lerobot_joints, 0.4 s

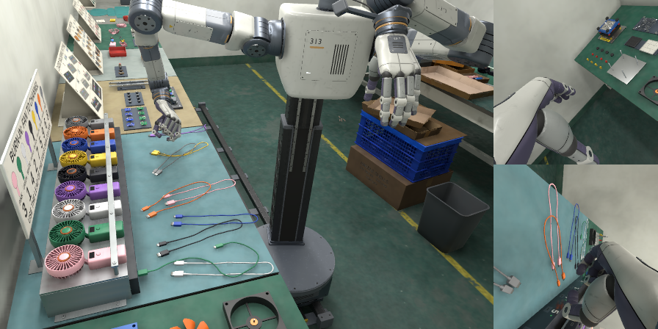R joints -35 109 -85 110 -102 -84 112, 117 -539 137, 58 -36 -73, 52 86 -1, 14, tips 17 26 107, 17 67 107, 6 43 74, -10 40 66, -21 39 59. L joints 104 12 -74 81 66 -97 64, 607 -15 498, 0 0 -100, -100 0 0, 96, tips 15 12 123, 21 -106 124, 4 -106 125, -13 -107 122, -28 -104 102. Torso joints 792. Base. Camera 1285 -321 791, -84 6 -54, 4 100 5
{"right_j1.pos": -35.2, "right_j2.pos": 108.9, "right_j3.pos": -85.5, "right_j4.pos": 110.5, "right_j5.pos": -101.5, "right_j6.pos": -83.5, "right_j7.pos": 112.1, "right_grip.pos": 15, "right_thumb_x.pos": 17.1, "right_thumb_y.pos": 26.1, "right_thumb_z.pos": 106.7, "right_index_x.pos": 17.4, "right_index_y.pos": 67.2, "right_index_z.pos": 107.3, "right_middle_x.pos": 6.5, "right_middle_y.pos": 43.4, "right_middle_z.pos": 73.8, "right_ring_x.pos": -9.9, "right_ring_y.pos": 40.4, "right_ring_z.pos": 65.8, "right_little_x.pos": -21.3, "right_little_y.pos": 38.9, "right_little_z.pos": 59.4, "left_j1.pos": 103.6, "left_j2.pos": 12.3, "left_j3.pos": -73.8, "left_j4.pos": 81.2, "left_j5.pos": 65.6, "left_j6.pos": -96.5, "left_j7.pos": 64.3, "left_grip.pos": 100, "left_thumb_x.pos": 15.1, "left_thumb_y.pos": 12.0, "left_thumb_z.pos": 123.1, "left_index_x.pos": 21.1, "left_index_y.pos": -105.7, "left_index_z.pos": 124.2, "left_middle_x.pos": 4.0, "left_middle_y.pos": -106.2, "left_middle_z.pos": 125.3, "left_ring_x.pos": -12.5, "left_ring_y.pos": -106.9, "left_ring_z.pos": 121.6, "left_little_x.pos": -28.1, "left_little_y.pos": -104.4, "left_little_z.pos": 102.2, "t1.pos": 792.4, "forward.pos": 0.0, "left.pos": 0.0, "turn_left.pos": 0.0}

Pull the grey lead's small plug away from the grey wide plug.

{"right_j1.pos": -37.1, "right_j2.pos": 109.9, "right_j3.pos": -86.2, "right_j4.pos": 109.7, "right_j5.pos": -105.2, "right_j6.pos": -84.2, "right_j7.pos": 114.4, "right_grip.pos": 15, "right_thumb_x.pos": 17.1, "right_thumb_y.pos": 25.9, "right_thumb_z.pos": 106.8, "right_index_x.pos": 17.4, "right_index_y.pos": 67.4, "right_index_z.pos": 107.4, "right_middle_x.pos": 6.5, "right_middle_y.pos": 43.4, "right_middle_z.pos": 73.9, "right_ring_x.pos": -9.9, "right_ring_y.pos": 40.4, "right_ring_z.pos": 65.7, "right_little_x.pos": -21.0, "right_little_y.pos": 38.9, "right_little_z.pos": 59.5, "left_j1.pos": 103.6, "left_j2.pos": 12.3, "left_j3.pos": -73.8, "left_j4.pos": 81.1, "left_j5.pos": 65.7, "left_j6.pos": -96.5, "left_j7.pos": 64.2, "left_grip.pos": 100, "left_thumb_x.pos": 15.1, "left_thumb_y.pos": 12.0, "left_thumb_z.pos": 123.1, "left_index_x.pos": 21.1, "left_index_y.pos": -105.7, "left_index_z.pos": 124.2, "left_middle_x.pos": 4.0, "left_middle_y.pos": -106.2, "left_middle_z.pos": 125.3, "left_ring_x.pos": -12.5, "left_ring_y.pos": -106.9, "left_ring_z.pos": 121.6, "left_little_x.pos": -28.1, "left_little_y.pos": -104.4, "left_little_z.pos": 102.2, "t1.pos": 791.7, "forward.pos": 0.0, "left.pos": 0.0, "turn_left.pos": 0.0}
